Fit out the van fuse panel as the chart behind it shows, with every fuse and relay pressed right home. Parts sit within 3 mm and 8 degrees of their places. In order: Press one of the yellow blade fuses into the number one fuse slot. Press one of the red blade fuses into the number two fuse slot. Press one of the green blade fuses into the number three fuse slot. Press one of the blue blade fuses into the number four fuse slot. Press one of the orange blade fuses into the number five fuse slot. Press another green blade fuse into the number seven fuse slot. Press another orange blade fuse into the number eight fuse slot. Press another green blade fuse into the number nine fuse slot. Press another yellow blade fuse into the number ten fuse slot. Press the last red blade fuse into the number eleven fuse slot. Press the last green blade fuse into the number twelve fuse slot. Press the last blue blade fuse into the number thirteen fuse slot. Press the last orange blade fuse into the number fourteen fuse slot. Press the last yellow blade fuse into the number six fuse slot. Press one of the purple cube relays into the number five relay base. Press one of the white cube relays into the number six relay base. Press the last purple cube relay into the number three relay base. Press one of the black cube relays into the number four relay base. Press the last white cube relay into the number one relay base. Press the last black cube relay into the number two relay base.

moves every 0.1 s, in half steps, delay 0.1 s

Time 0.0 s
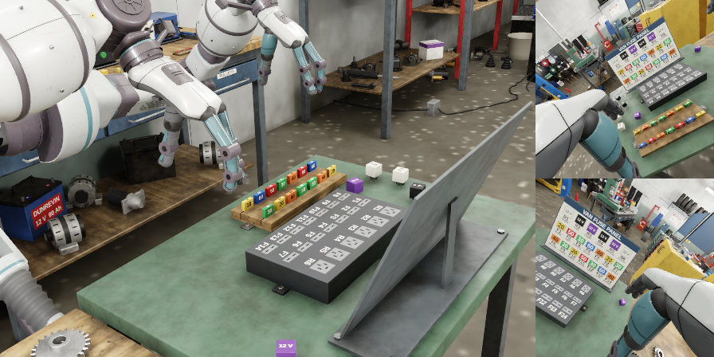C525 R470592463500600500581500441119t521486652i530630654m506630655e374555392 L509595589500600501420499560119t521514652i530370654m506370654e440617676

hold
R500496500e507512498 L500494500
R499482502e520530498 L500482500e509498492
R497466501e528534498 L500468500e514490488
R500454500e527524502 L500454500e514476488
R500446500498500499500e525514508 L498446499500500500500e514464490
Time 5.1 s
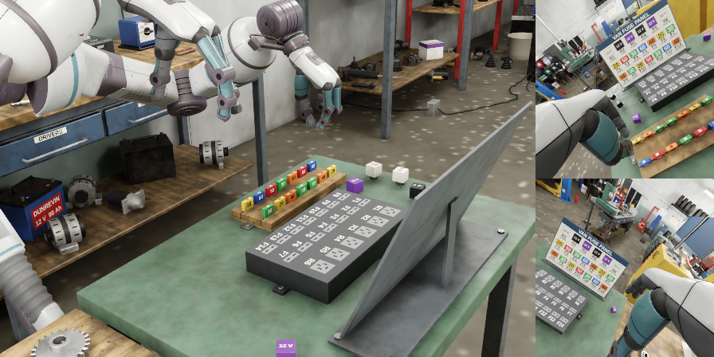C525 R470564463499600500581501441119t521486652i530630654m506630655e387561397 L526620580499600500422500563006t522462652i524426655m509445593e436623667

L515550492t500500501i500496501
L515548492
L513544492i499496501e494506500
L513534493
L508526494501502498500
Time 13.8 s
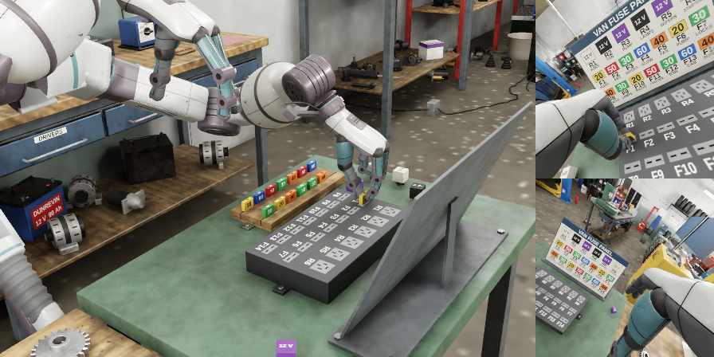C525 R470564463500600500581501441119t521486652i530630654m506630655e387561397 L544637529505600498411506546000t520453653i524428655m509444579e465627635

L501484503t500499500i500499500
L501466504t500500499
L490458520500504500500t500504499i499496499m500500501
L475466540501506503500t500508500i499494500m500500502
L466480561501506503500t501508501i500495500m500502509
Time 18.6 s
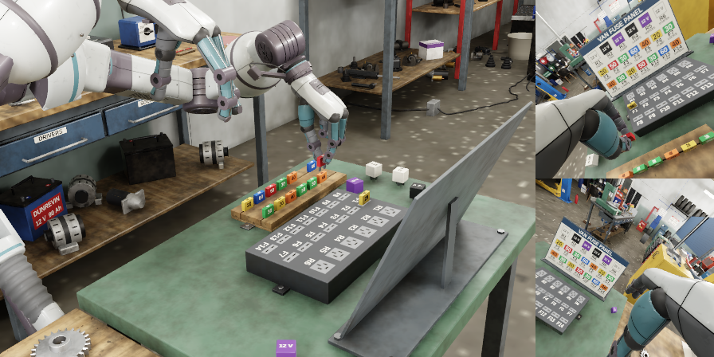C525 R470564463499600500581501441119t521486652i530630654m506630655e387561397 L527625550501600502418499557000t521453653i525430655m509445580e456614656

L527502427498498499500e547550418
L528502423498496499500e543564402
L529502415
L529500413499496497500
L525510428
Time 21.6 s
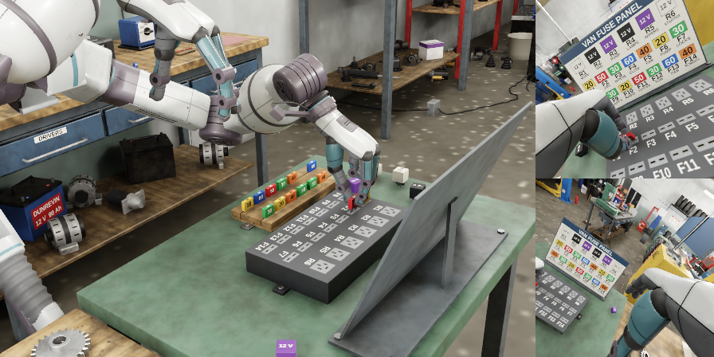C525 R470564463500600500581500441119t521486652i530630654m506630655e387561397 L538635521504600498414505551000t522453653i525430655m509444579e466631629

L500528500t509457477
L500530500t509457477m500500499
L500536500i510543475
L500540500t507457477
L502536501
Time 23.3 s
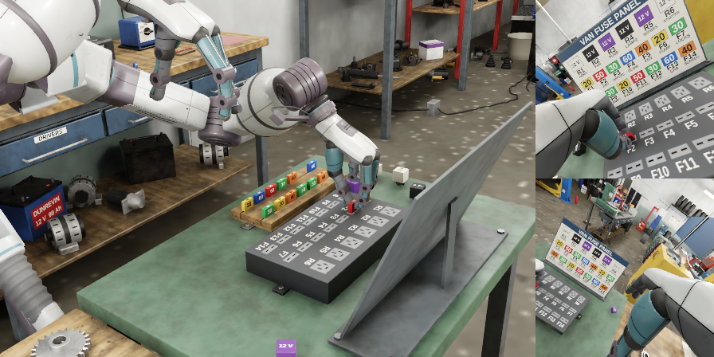C525 R470564463500600500581501441119t521486652i530630654m506630655e387561397 L538637521504600498414505551000t521454653i525429655m509444579e466632629

L496462505t500500499i500500499
L482458524502502501500t500501499i500498499
L467468546501506503500t500507500i499493500m500501503
L453484569501508503500t500507501m500503505
L445496581501508503500t500506501i499496501m500501509
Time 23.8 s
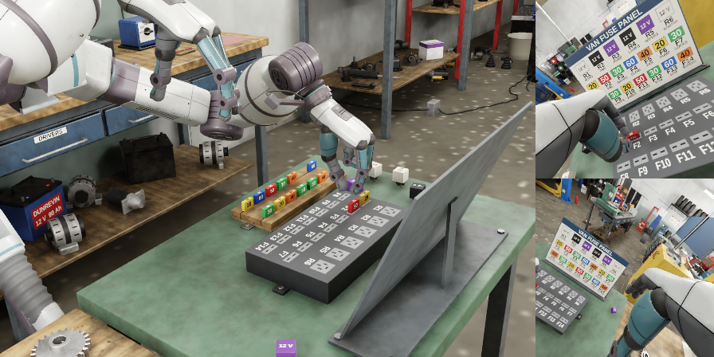C525 R470564463500600500581501441119t521486652i530630654m506630655e387561397 L533629527503600499415504553002t521457652i524424654m509445580e464626638

L440502584503510503500m500500505e441500576
L441504582503510505500m500500503e431552539
L443516581503508505500t501501500m500500503e423570526
L448528578503508505500e422552534
L461540559505508504500m500500503e435534532
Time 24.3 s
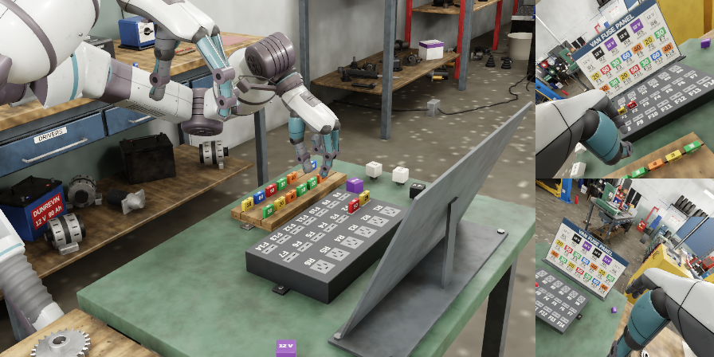C525 R470564463500600501581501441119t521486652i530630654m506630655e387561397 L518631548502600500420502560007t521462653i523422655m509446588e445635652

L480546531m499500503
L493546510
L499540502m500499502
L500530500
L500518500
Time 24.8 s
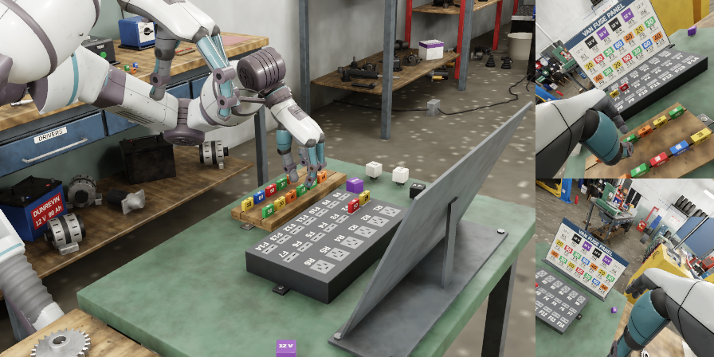C525 R470564463500600500581501441119t521486652i530630654m506630655e387561397 L514641555500600501422499562007t521462653i523422655m509446592e436640654

L500510500
hold
hold
Li500501500
Lt500497500i501505500
L498500499500502500500t500496500i501506500
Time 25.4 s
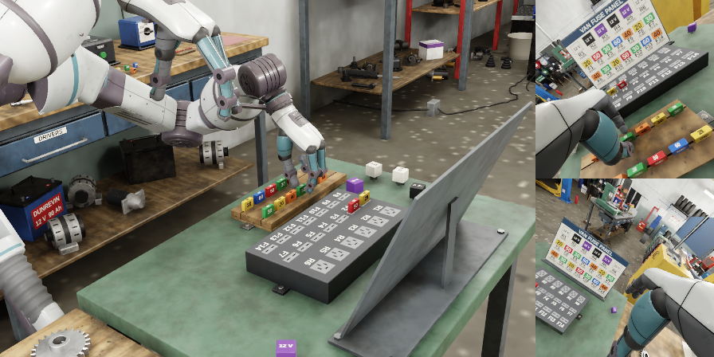C525 R470564463500600500581501441119t521486652i530630654m506630655e387561397 L514643554500600502422499562007t521462653i523422655m509446592e436641654

Li501506500
Lt500497500i501506500
Lt500497500i501506500
Lt500497501i501506500
Lt500498499i500504498
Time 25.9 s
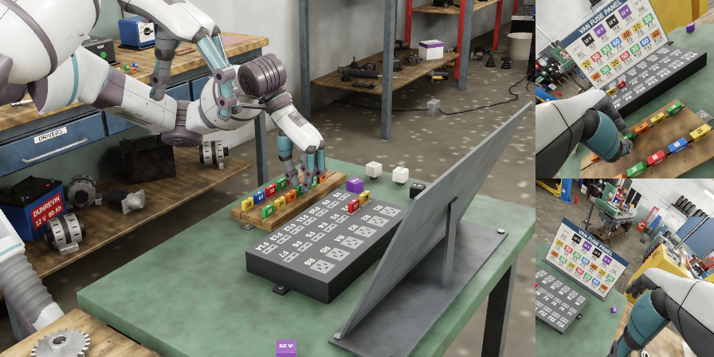C525 R470564463500600500581501441119t521486652i530630654m506630655e387561397 L514643554500600502422499563000t522457653i525431656m509446592e436641654

Lt500492497i501510496m500500497
Lt501486495i502515494m500501496
Lt502484495i503516494
L499488502i503517494m500500496
L499470502m500500496
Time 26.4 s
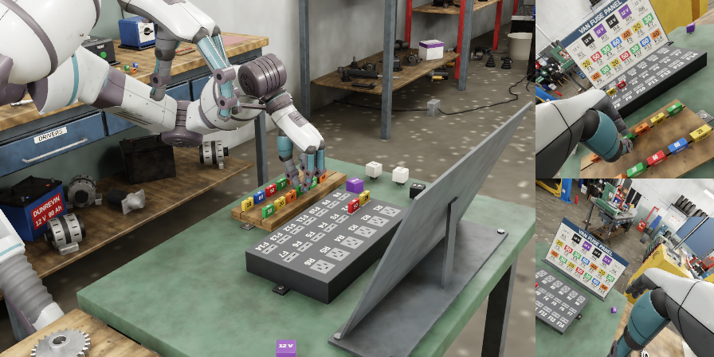C525 R470564463500600500581501441119t521486652i530630654m506630655e387561397 L514643554500600502422499563000t522456653i525432655m509446589e436640654

L501448498500498500500m500500496
L503432490500496500500m500500496
L511432472500494500500
L521444446498494499500m500500496
L530464425498494499500e575452463
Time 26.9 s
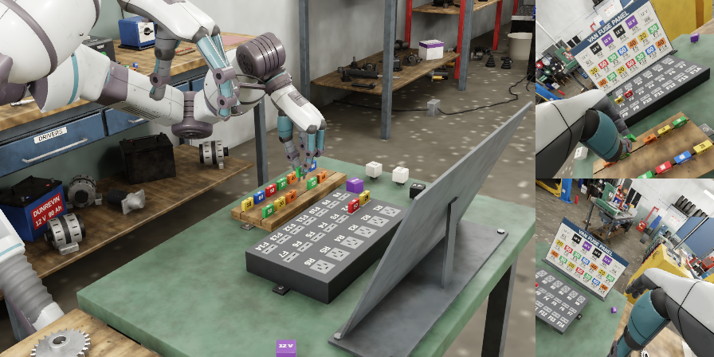C525 R470564463500600500581500441119t521486652i530630654m506630655e387561397 L515628551500600501420500560000t521456653i525433655m509446583e449631651

L535482417498494499500e570466451
L536494413498494499500m500499498
L538500405498494499500
L537502401498494499500e558508409
L536502406499494497500e548510413
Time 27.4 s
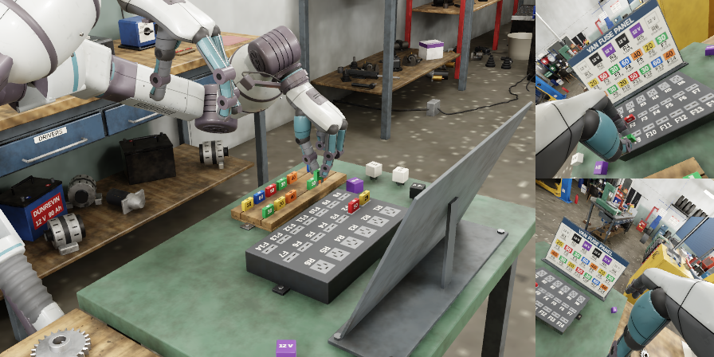C525 R470564463499600500581500441119t521486652i530630654m506630655e387561397 L526625526500600501416499555000t521456653i525433655m509445579e467627633

L532506420497496497500e533516422
L520516441497496497500
L511524466
L505528485
L501526496
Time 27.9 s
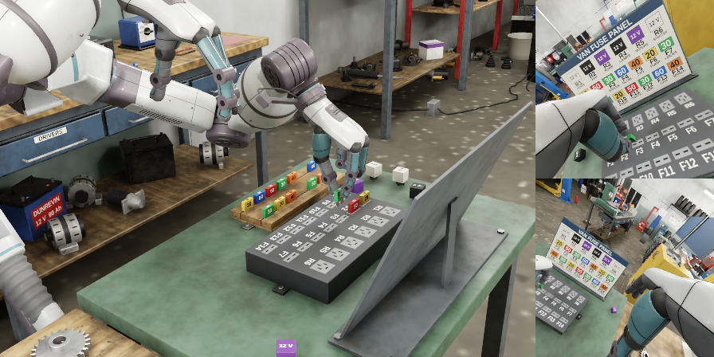C525 R470564463500600500581501441119t521486652i530630654m506630655e387561397 L531628513501600500415501552000t521456653i525433655m509445579e471630620

L500520500
L500512500
L500508500
hold
hold
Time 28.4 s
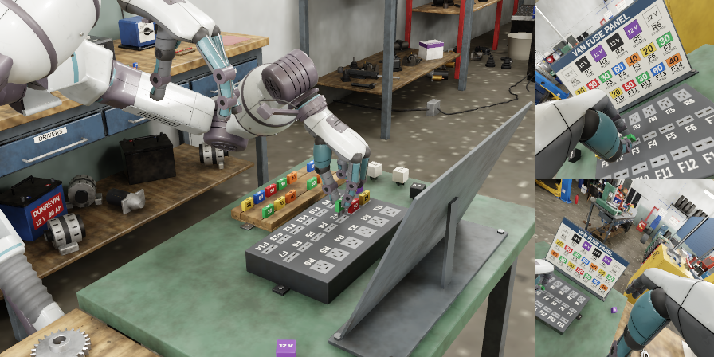C525 R470564463500600500581501441119t521486652i530630654m506630655e387561397 L531632513502600500415502552000t521456653i525433655m509445579e470632621

Lt504485495m500499500
L501500498
L501500496501500503500
L504502495503500505500
L504504495
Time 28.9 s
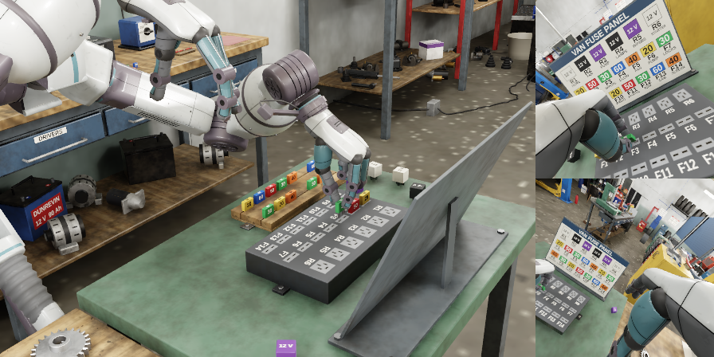C525 R470564463500600500581501441119t521486652i530630654m506630655e387561397 L531632513500600501415500552000t521456652i525432655m509444579e471632620

L503506499
L502506501
L502506501
L503506499
L503508499
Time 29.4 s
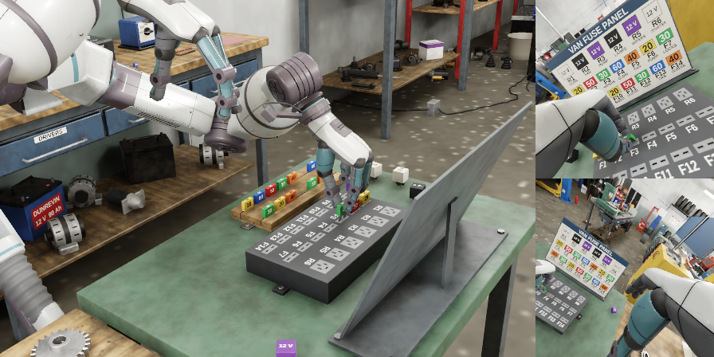C525 R470564463500600500581501441119t521486652i530630654m506630655e387561397 L532634512500600501415499552000t521456652i525432655m509444579e470632619

L500510500
L497510501
hold
hold
L500516500
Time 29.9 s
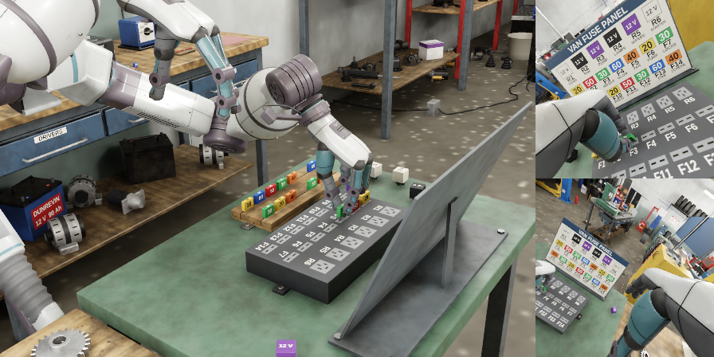C525 R470564463500600500581500441119t521486652i530630654m506630655e387561397 L532635512500600501415500552000t521455652i525432655m509444579e470633620

L500524500t506475490i505527487m500500501
L500528500t508461481i509541476
L500530500t508458478i509544473
L500536500i510544473
L500542500t507459479m500500499
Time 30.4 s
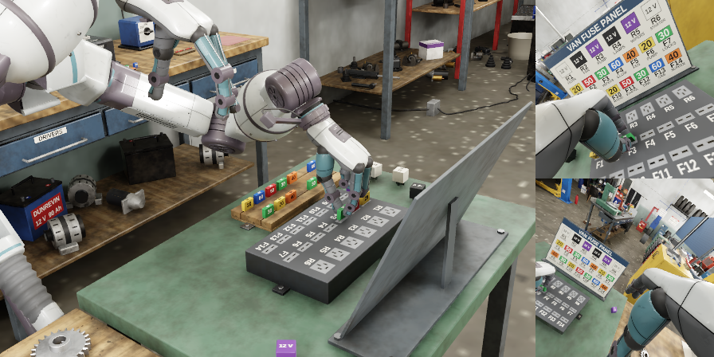C525 R469564463500600500581500441119t521486652i530630654m506630655e387561397 L532636512501600500415501552000t521453651i525432655m509444580e469633620

L502542501
hold
L502522501
L502510501
L503502499
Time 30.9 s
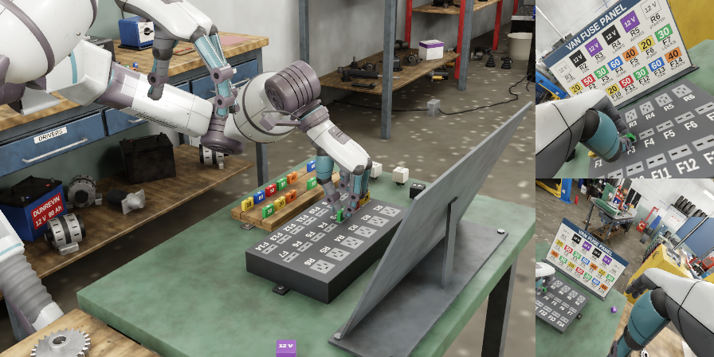C525 R469564463500600500581500441119t521486652i530630654m506630655e387561397 L532637512500600500415500552000t521454652i525433655m509444579e469634620

L500498500
L500498500
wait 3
Lt505468486i507535482
Lt501488496i502512495
Lt500501500i500499500
L500496500
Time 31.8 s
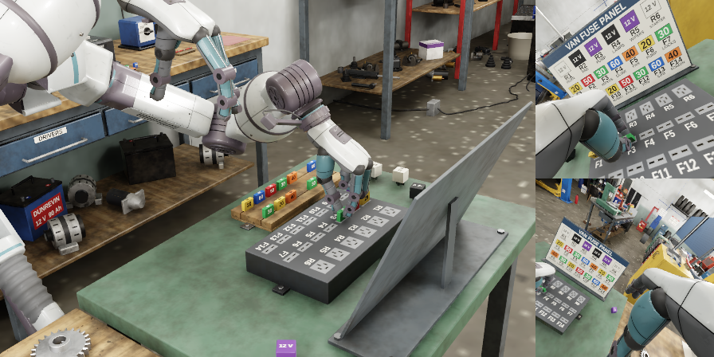C525 R470564463500600500581501441119t521486652i530630654m506630655e387561397 L532637512500600501415499552000t520455652i524431655m509444579e469633620

L502478501
L501462504t500500499i500500499
L497458529500502500500t501502499i500498499
L490470558500504500500t501507501i499491500m500502504
L489484587500504500500t501506501m500503506
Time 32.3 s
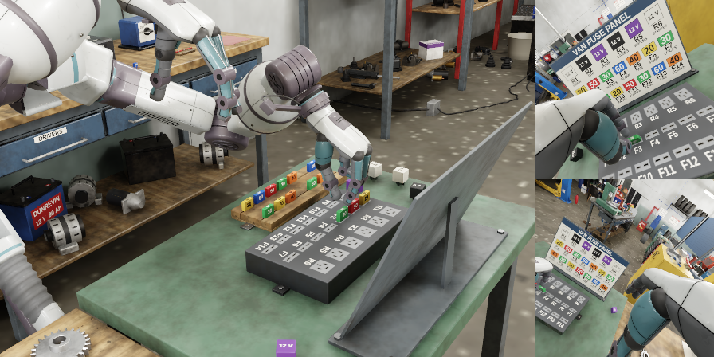C525 R470564463500600500581501441119t521486652i530630654m506630655e387561397 L531629518500600501415500553002t521459652i524428654m509445580e470629625

L488498605499504502500t500503501m500501510
L487504609499504502500
L487502603500504500500t500500501m500500505e443476595
L487502601502506501500m500500503e438520556
L486504605m500500503e430542541
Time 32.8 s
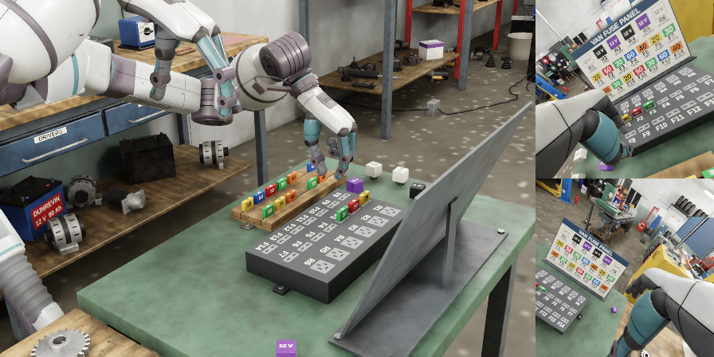C525 R470564463500600500581500441119t521486652i530630654m506630655e387561397 L527629545501600501418500557007t521462653i524422655m509447590e455625649

L487506609501504503500e427538544
L488504612502504501500e429528545
L487504613502504501500e430530537
L486504613502504501500e430532530
L487518603504506501500e435534519
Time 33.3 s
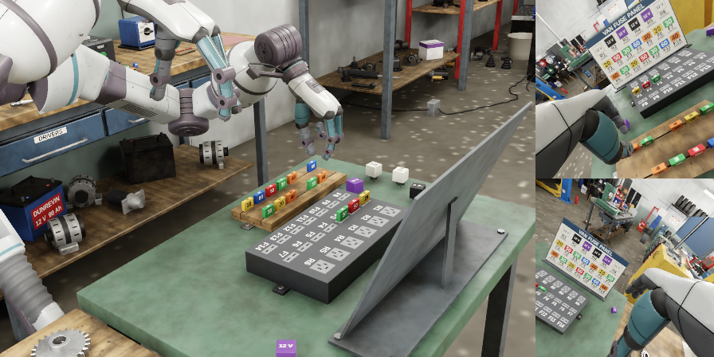C525 R470564463500600500581500441119t521486652i530630654m506630655e387561397 L523629573501600500421501561007t521462653i524422655m509446592e435635659

L489534587
L495544557502502501500
L498548527501502503500
L500542506
L500536500502500501500
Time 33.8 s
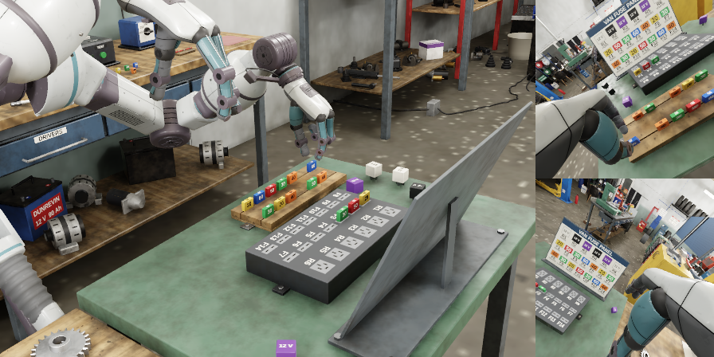C525 R470564463500600500581501441119t521486652i530630654m506630655e387561397 L522640586500600501423499563007t521462653i524422655m509446592e424643660

L501526498
L500516500
L500508500
hold
hold
